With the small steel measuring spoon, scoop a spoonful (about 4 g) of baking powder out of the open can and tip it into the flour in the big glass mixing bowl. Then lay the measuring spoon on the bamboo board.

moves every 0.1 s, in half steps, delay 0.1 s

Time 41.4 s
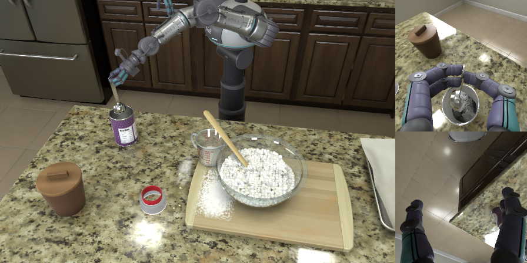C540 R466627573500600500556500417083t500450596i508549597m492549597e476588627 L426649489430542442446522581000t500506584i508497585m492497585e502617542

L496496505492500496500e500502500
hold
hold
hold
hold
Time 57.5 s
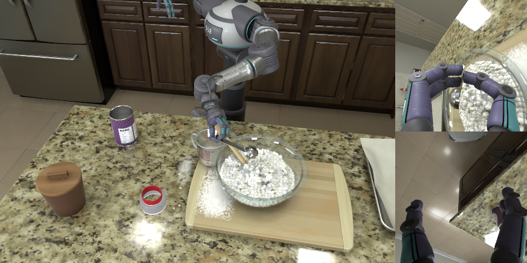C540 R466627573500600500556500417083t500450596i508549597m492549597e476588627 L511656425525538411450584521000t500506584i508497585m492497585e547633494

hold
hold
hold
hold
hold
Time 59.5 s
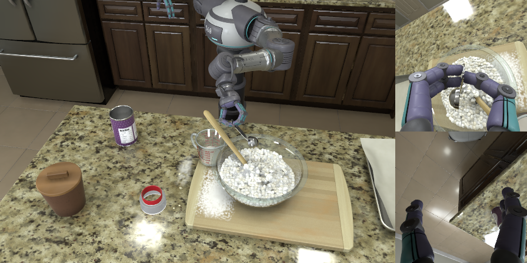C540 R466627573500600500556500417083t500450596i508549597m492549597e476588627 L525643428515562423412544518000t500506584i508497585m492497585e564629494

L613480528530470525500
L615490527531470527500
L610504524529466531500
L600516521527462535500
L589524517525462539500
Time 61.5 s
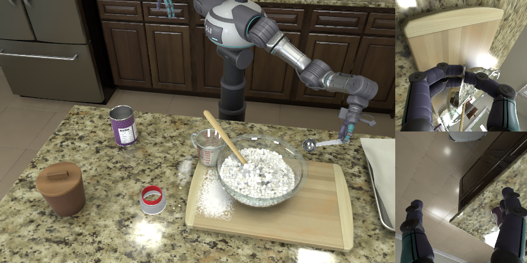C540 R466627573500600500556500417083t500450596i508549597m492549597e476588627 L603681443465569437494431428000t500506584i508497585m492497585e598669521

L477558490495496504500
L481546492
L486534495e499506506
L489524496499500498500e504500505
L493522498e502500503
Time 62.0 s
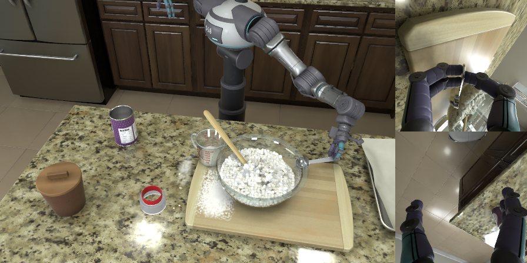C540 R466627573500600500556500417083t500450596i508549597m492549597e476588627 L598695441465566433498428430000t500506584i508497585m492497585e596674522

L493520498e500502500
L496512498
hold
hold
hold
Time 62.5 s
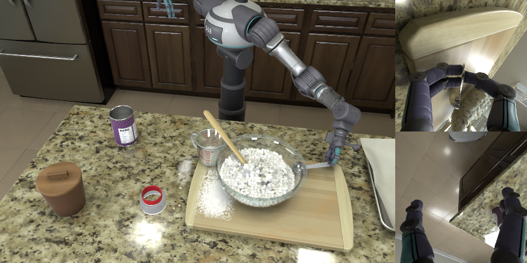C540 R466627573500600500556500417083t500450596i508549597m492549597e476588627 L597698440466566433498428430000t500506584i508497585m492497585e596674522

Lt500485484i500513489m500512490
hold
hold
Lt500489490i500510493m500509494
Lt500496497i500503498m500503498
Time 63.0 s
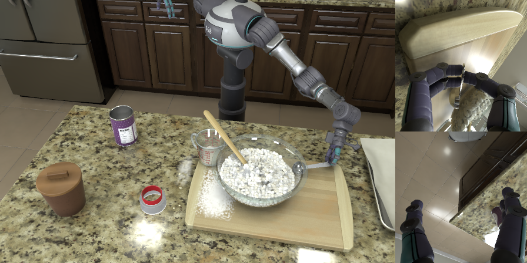C540 R466627573500600500556500417083t500450596i508549597m492549597e476588627 L597698440466566433498428430000t500506584i508497585m492497585e596674522

Lt500501500i500499500m500499500
hold
Lt500501500i500499500m500499500
Lt500501500i500499500
Lt500504500i500497500m500497500
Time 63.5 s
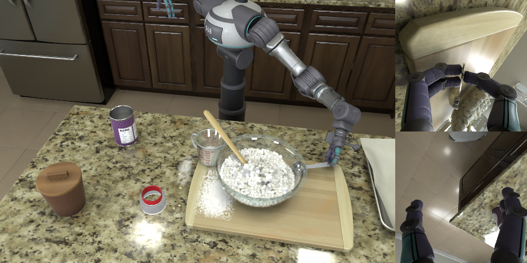C540 R466627573500600500556500417083t500450596i508549597m492549597e476588627 L597698440466566433498428430001t500507584i508495585m492495585e596674522

Lt500508500i500493500m500492499
Lt500510500i500490500m500489499
Li500490500
Lt500504500m500494500
Lt500501500
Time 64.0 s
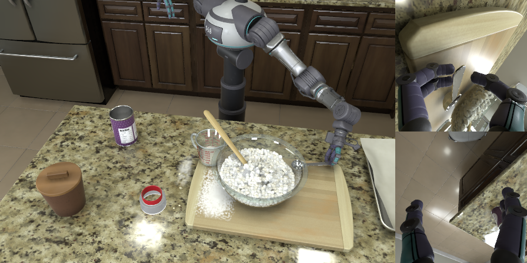C540 R466627573500600500556500417083t500450596i508549597m492549597e476588627 L597698440466566433498428430020t500517584i508485585m492485585e596674522

hold
hold
hold
hold
hold
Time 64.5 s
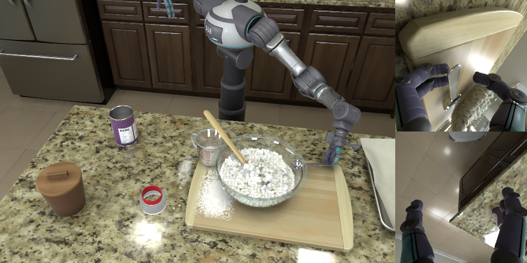C540 R466627573500600500556500417083t500450596i508549597m492549597e476588627 L597698440466566433498428430023t500518584i508483585m492483585e596674522

hold
L507494515
L514482527
L516462530
L516444530
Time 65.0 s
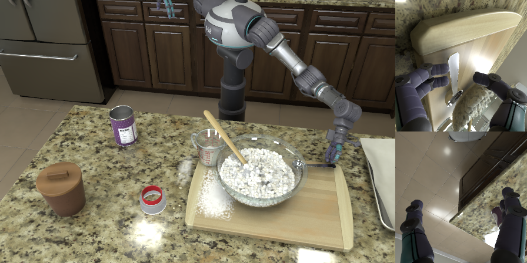C540 R466627573500600500556500417083t500450596i508549597m492549597e476588627 L599696444466566433498428430023t500518584i508483585m492483585e599674527

L514432527
L511426524e519482511
L510436520e514484505
L508452517e510486503
L503472508
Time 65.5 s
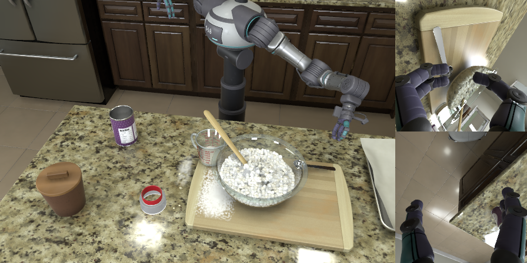C540 R466627573500600500556500417083t500450596i508549597m492549597e476588627 L602678451466566433498428430023t500518584i508483585m492483585e604669530

hold
L500500500
hold
hold
hold
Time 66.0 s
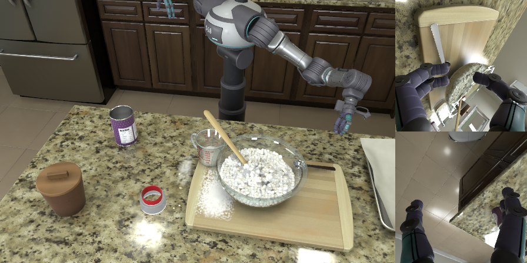C540 R466627573500600500556500417083t500450596i508549597m492549597e476588627 L602676452466566433498428430023t500518584i508483585m492483585e604669530

hold
hold
L502500499
hold
hold
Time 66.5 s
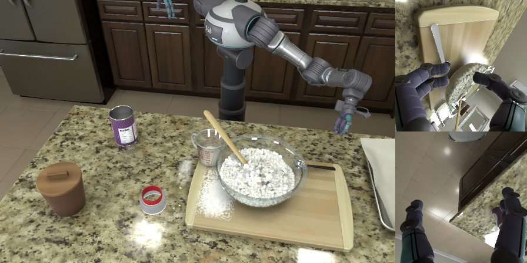C540 R466627573500600500556500417083t500450596i508549597m492549597e476588627 L603676451466566433498428430023t500518584i508483585m492483585e604669530

hold
hold
hold
hold
hold
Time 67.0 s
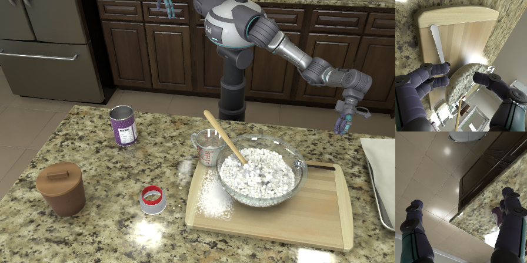C540 R466627573500600500556500417083t500450596i508549597m492549597e476588627 L603676451466566433498428430023t500518584i508483585m492483585e604669530

hold
hold
hold
hold
hold
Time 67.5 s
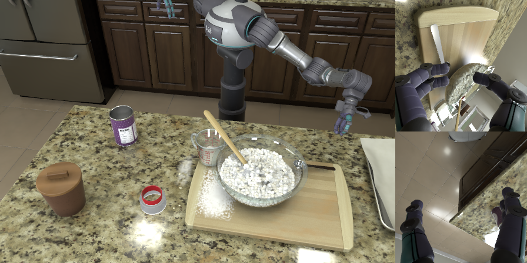C540 R466627573500600500556500417083t500450596i508549597m492549597e476588627 L603676451466566433498428430023t500518584i508483585m492483585e604669530

hold
hold
hold
hold
hold
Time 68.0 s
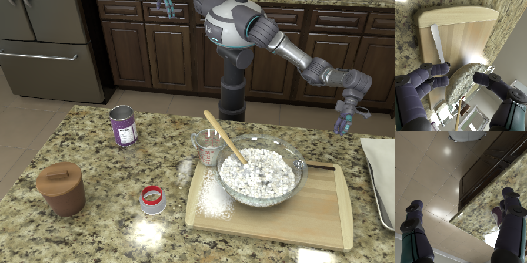C540 R466627573500600500556500417083t500450596i508549597m492549597e476588627 L603676451466566433498428430023t500518584i508483585m492483585e604669530

hold
hold
hold
hold
hold
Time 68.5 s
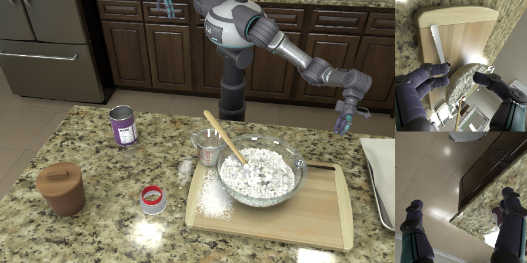C540 R466627573500600500556500417083t500450596i508549597m492549597e476588627 L603676451466566433498428430023t500518584i508483585m492483585e604669530

hold
hold
hold
hold
hold
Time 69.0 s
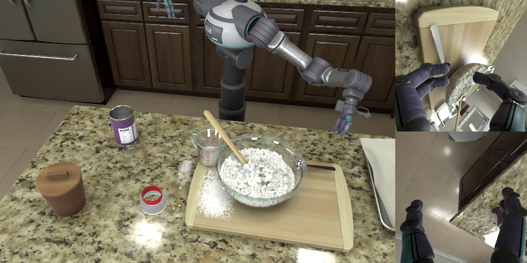C540 R466627573500600500556500417083t500450596i508549597m492549597e476588627 L603676451466566433498428430023t500518584i508483585m492483585e604669530

hold
hold
hold
hold
hold
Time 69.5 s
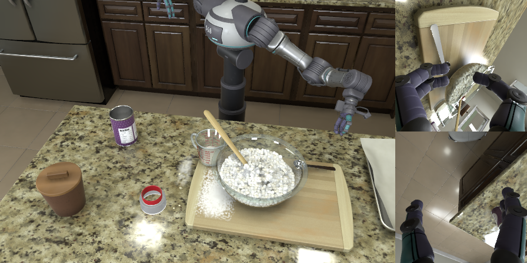C540 R466627573500600500556500417083t500450596i508549597m492549597e476588627 L603676451466566433498428430023t500518584i508483585m492483585e604669530

hold
hold
hold
hold
hold
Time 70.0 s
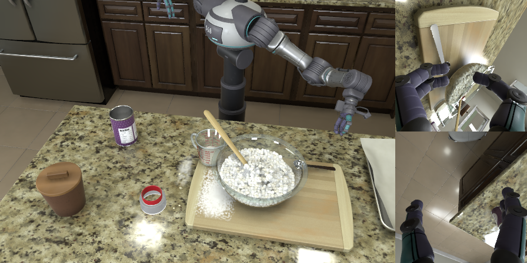C540 R466627573500600500556500417083t500450596i508549597m492549597e476588627 L603676451466566433498428430023t500518584i508483585m492483585e604669530

hold
hold
hold
hold
hold
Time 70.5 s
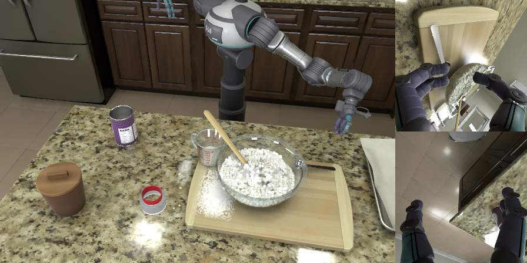C540 R466627573500600500556500417083t500450596i508549597m492549597e476588627 L603676451466566433498428430023t500518584i508483585m492483585e604669530

hold
hold
hold
hold
hold
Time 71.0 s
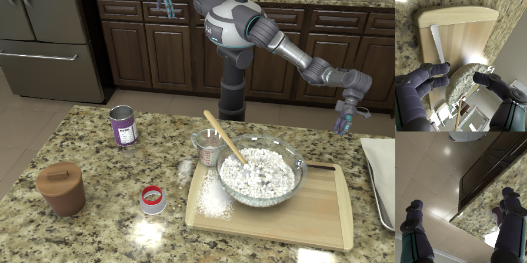C540 R466627573500600500556500417083t500450596i508549597m492549597e476588627 L603676451466566433498428430023t500518584i508483585m492483585e604669530

hold
hold
hold
hold
hold
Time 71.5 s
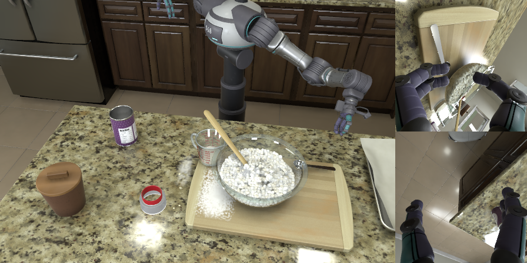C540 R466627573500600500556500417083t500450596i508549597m492549597e476588627 L603676451466566433498428430023t500518584i508483585m492483585e604669530

hold
hold
hold
hold
hold
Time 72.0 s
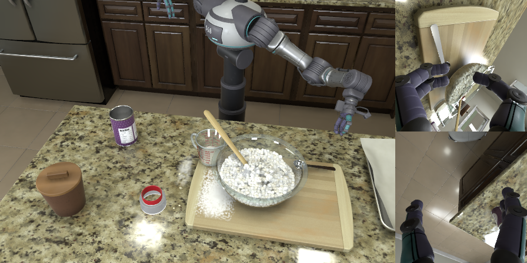C540 R466627573500600500556500417083t500450596i508549597m492549597e476588627 L603676451466566433498428430023t500518584i508483585m492483585e604669530

hold
hold
hold
hold
hold
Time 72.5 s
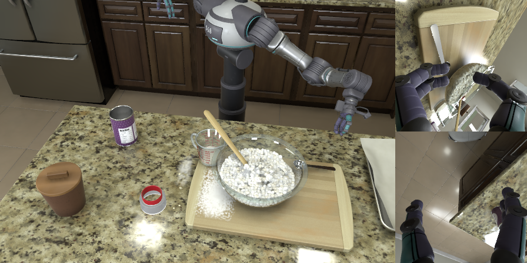C540 R466627573500600500556500417083t500450596i508549597m492549597e476588627 L603676451466566433498428430023t500518584i508483585m492483585e604669530

hold
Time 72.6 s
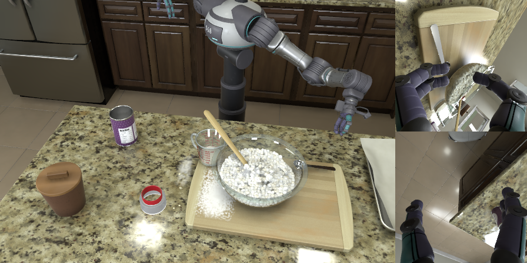C540 R466627573500600500556500417083t500450596i508549597m492549597e476588627 L603676451466566433498428430023t500518584i508483585m492483585e604669530

hold
hold
hold
hold
hold
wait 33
done
